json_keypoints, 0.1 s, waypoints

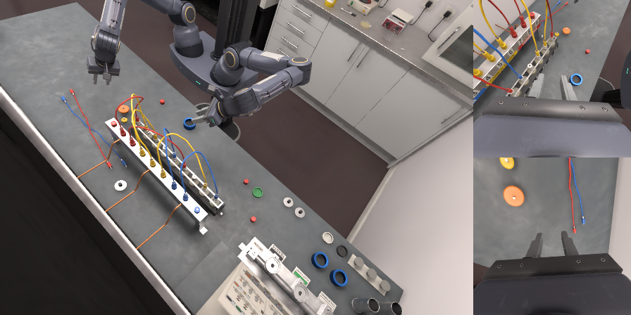R 596 -105 149, 18 -32 -93, 88 -37 30, 37. L 467 354 243, 31 -64 -70, -90 -43 0, 32. Base. Camera 907 781 956, -49 -24 -84, -66 73 18
{"right": {"points": [573.7, -66.7, 260.2, 570.4, -94.5, 140.0, 620.9, -115.5, 157.2]}, "left": {"points": [429.9, 431.0, 327.7, 443.5, 342.9, 243.2, 490.7, 365.6, 243.3]}, "base": [0.0, 0.0, 0.000]}

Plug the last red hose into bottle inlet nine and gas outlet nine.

{"right": {"points": [615.9, -110.6, 239.4, 603.1, -164.9, 129.4, 658.4, -173.1, 141.9]}, "left": {"points": [429.5, 432.0, 327.3, 443.3, 343.4, 243.3, 490.4, 366.1, 243.5]}, "base": [0.0, 0.1, 0.000]}
